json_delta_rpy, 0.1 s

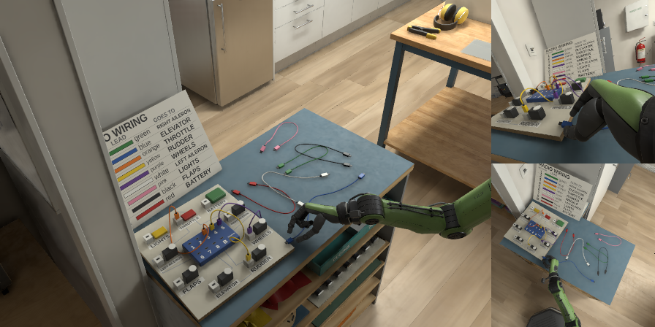R 619 -262 918, 71 38 -59, 59 -78 22, 12, tips 15 26 124, 15 62 125, 6 44 74, -10 40 66. Base. Camera 764 593 1941, -1 -75 -66, -100 5 -4

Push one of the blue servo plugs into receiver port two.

{"arm": {"position": {"x": 0.6, "y": -0.2, "z": -2.3}, "rotation": {"roll": 0.7, "pitch": -2.6, "yaw": 0.8}, "grip": 0.09, "middle": {"middle_x": 0.0, "middle_y": -1.0, "middle_z": 1.1}}}
